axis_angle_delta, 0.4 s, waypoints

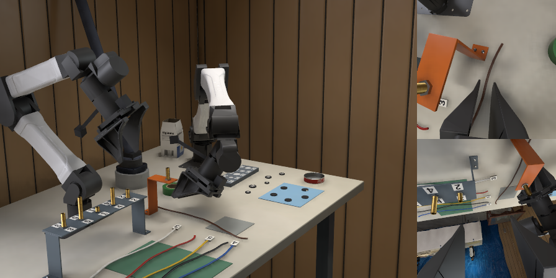R 200 -275 200, 60 15 -79, -15 99 7, 75. L 233 -112 48, -45 -33 -83, -5 94 -34, 21. Camera 1202 -1544 686, -50 82 -27, 86 51 -2

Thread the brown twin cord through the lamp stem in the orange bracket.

right position: 0.0 0.0 0.0
left position: -0.6 -1.2 -0.1; rotation: -0.52 0.83 0.19 2.4
